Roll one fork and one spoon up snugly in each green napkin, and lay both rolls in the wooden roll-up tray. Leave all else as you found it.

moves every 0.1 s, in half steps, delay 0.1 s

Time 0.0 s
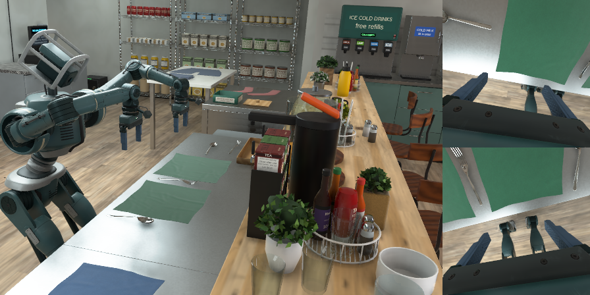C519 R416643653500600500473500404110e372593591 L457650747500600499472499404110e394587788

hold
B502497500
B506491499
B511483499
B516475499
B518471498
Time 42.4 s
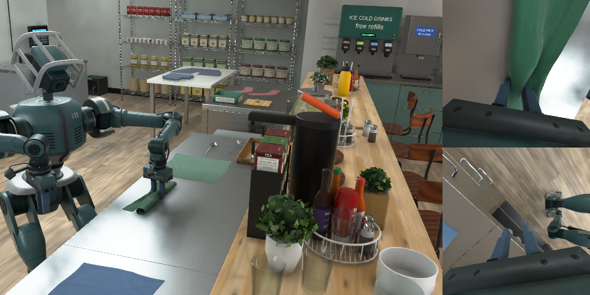C519 R366666552500600500427500568026e290604545 L445690633500600500408500539024e451631708

L500500500500500500496
hold
L500500500500500500496
hold
L500502500500500500497
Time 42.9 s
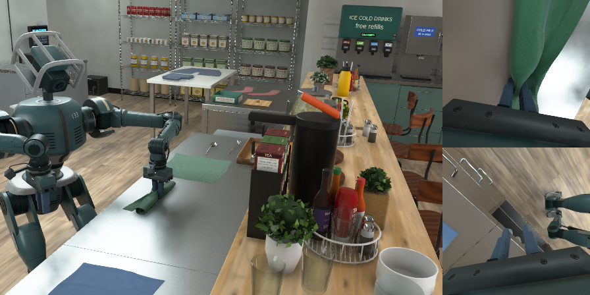C519 R366666552500600500427500568026e290604545 L445690633500600500408500539012e451631708

hold
L500500500500500500497
hold
hold
hold
L500468500
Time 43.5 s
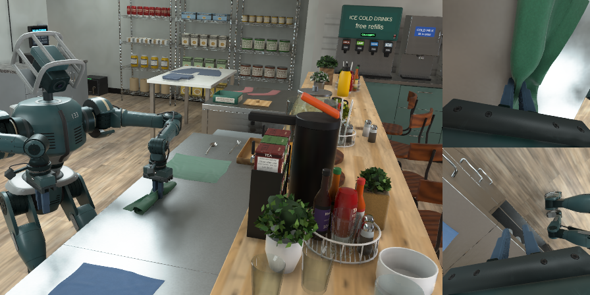C519 R366666552500600500427500568026e290604545 L445690633500600500408500539011e451631708

L502432499
Re500500500 L502408499500498500500e502460499
L501404504500494500500e500458503
L506408523500474500500e497464517
L511422543500452500500e494470536
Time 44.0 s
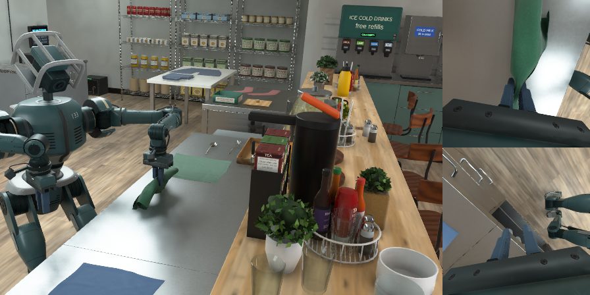C519 R366666552500600500427500568026e290604545 L445670634500600500407500535010e451623709

L516450557500436500500
L515474563500428500500
L518486566500426500500
L518490566500426500500
L516492564500426500500
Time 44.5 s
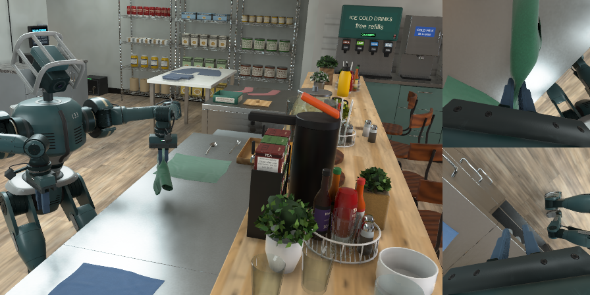C519 R366666552500600500427500568026e290604545 L449660648500600500402500481010e448621722

L518492566503424500500
L518490566503426500500
L516490564500426500500
L516492564500426500500
L516492564500426500500
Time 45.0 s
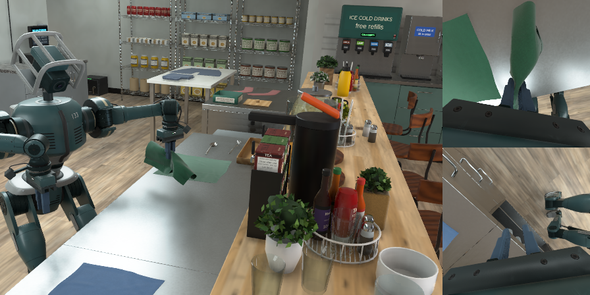C519 R366666552500600500427500568026e290604545 L454658667500600500442500418010e441623740

L513494552500440500500
L511494539502456499500
L507496520502476499500
hold
L500500500
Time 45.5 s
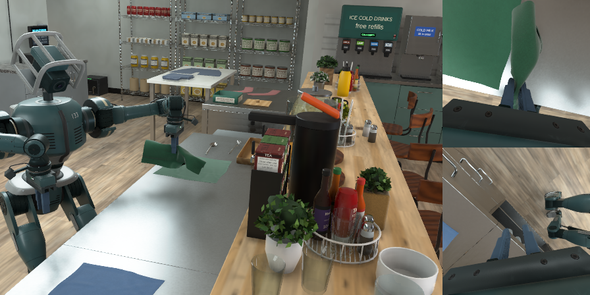C519 R366666552500600500427500568026e290604545 L457657678500600500480500402010e437624747

hold
hold
hold
B500501500
B498503500
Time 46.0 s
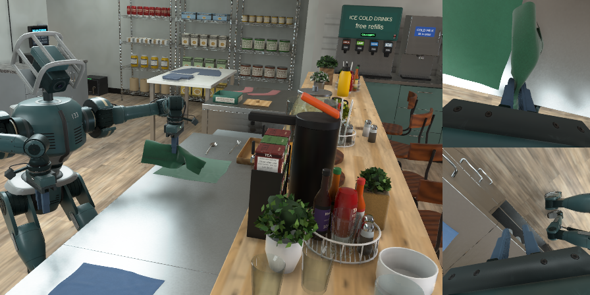C519 R366666552500600500427500568026e290604545 L457657678500600500480500402010e437624747

B496507500
B494511500
B492515500
B491518500
B489521500
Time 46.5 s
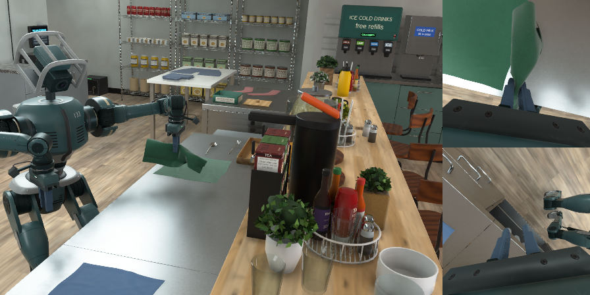C519 R367666558500600500427500568026e292604552 L458657684500600500480500402010e439624754

B487524500
B485527500
B484529500
B483532500
B482534500
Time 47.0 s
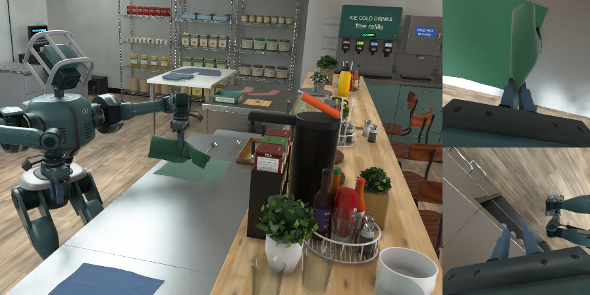C519 R371666571500600500427500568026e295604564 L462657697500600500480500402010e442624766

B481536500
B480537500
B480538500
B479539500
B479539500
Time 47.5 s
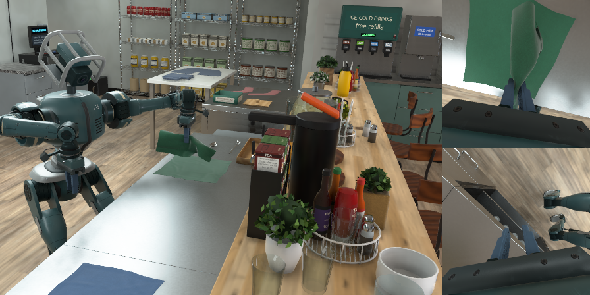C519 R377666592500600500427500568026e301604585 L468657719500600500480500402010e448624787

B479539499
B480539499
B480538500
B480537500
B481536500
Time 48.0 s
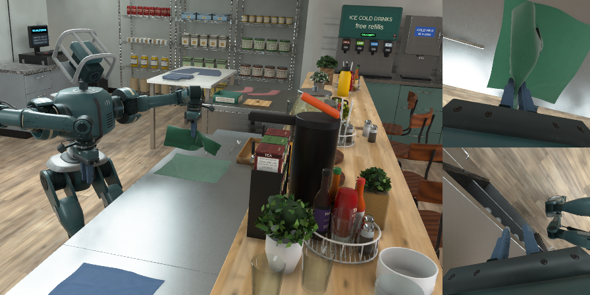C519 R384666617500600500427500568026e309604613 L475657743500600500480500402010e456624814

B482533500
B483531500
B485529500
B486527500
B487524500
